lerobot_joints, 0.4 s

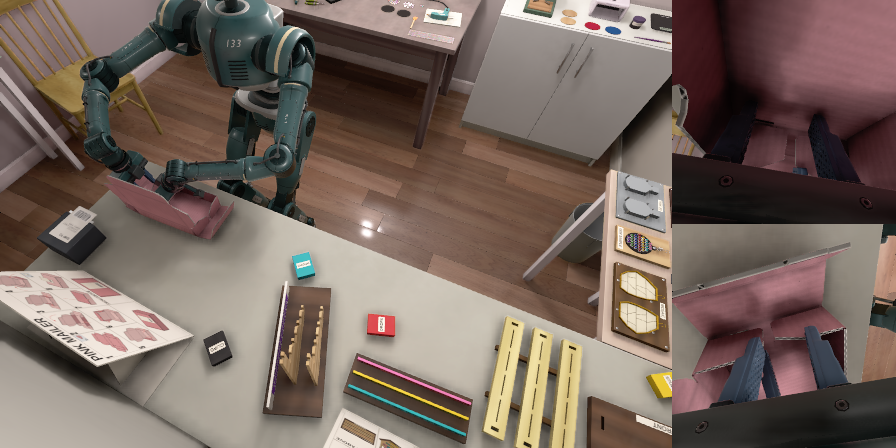R joints 77 24 -85 74 91 -88 -46, 500 -92 59, -19 12 -97, -98 -11 17, 39. L joints 61 20 -77 83 79 -57 -28, 490 -48 18, 7 -57 -82, 99 12 1, 49. Torso joints 372. Base. Camera 884 806 976, -49 -26 -83, -47 88 1
{"right_j1.pos": 76.8, "right_j2.pos": 23.6, "right_j3.pos": -84.8, "right_j4.pos": 73.8, "right_j5.pos": 91.5, "right_j6.pos": -88.0, "right_j7.pos": -46.1, "right_grip.pos": 35, "left_j1.pos": 60.8, "left_j2.pos": 20.5, "left_j3.pos": -77.3, "left_j4.pos": 82.9, "left_j5.pos": 78.5, "left_j6.pos": -56.6, "left_j7.pos": -28.4, "left_grip.pos": 45, "t1.pos": 372.1, "forward.pos": 0.0, "left.pos": 0.0, "turn_left.pos": 0.0}

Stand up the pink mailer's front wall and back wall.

{"right_j1.pos": 76.5, "right_j2.pos": 23.2, "right_j3.pos": -85.1, "right_j4.pos": 72.7, "right_j5.pos": 90.8, "right_j6.pos": -87.3, "right_j7.pos": -46.5, "right_grip.pos": 36, "left_j1.pos": 65.9, "left_j2.pos": 21.7, "left_j3.pos": -74.2, "left_j4.pos": 89.0, "left_j5.pos": 79.6, "left_j6.pos": -63.9, "left_j7.pos": -16.0, "left_grip.pos": 41, "t1.pos": 371.4, "forward.pos": 0.2, "left.pos": -0.1, "turn_left.pos": 0.0}
